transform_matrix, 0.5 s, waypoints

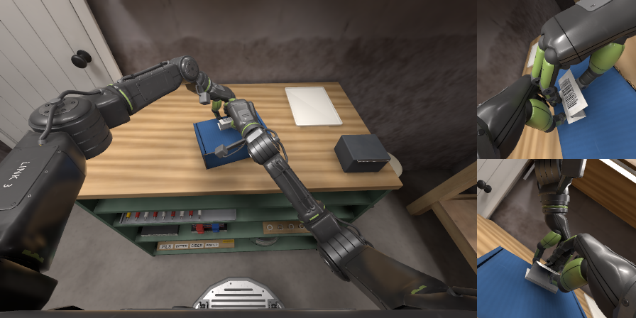R 617 26 128, 68 26 -69, 65 24 72, 17, tips 15 31 123, 24 63 125, 7 63 125, -10 42 65, -22 39 59. L 653 46 95, 6 1 -100, -43 90 -2, 20, tips 15 -30 124, 21 -64 125, 4 -65 126, -13 -65 122, -28 -68 110. Base. Head 0 52. Camera 98 0 559, 62 0 -79, 0 -100 0
right matrix: -0.350 0.646 0.679 0.617 0.937 0.239 0.255 0.026 0.002 0.725 -0.689 0.128; gripper: 0.017; thumb: 0.015 0.031 0.123; index: 0.024 0.063 0.125; middle: 0.007 0.063 0.125; ring: -0.010 0.042 0.065; little: -0.022 0.039 0.059
left matrix: -0.899 -0.435 0.058 0.653 -0.435 0.900 0.007 0.046 -0.055 -0.019 -0.998 0.095; gripper: 0.020; thumb: 0.015 -0.030 0.124; index: 0.021 -0.064 0.125; middle: 0.004 -0.065 0.126; ring: -0.013 -0.065 0.122; little: -0.028 -0.068 0.110
base: 0.000 0.000 0.000
head: -0.001 0.902

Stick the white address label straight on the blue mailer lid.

right matrix: -0.355 0.711 0.607 0.635 0.935 0.265 0.237 0.034 0.008 0.651 -0.759 0.099; gripper: 0.020; thumb: 0.015 0.028 0.125; ring: -0.010 0.040 0.066; little: -0.021 0.039 0.059
left matrix: -0.899 -0.434 0.059 0.653 -0.435 0.901 0.010 0.048 -0.057 -0.016 -0.998 0.091; gripper: 0.024; thumb: 0.012 -0.026 0.125; little: -0.028 -0.067 0.110
head: 0.000 0.900
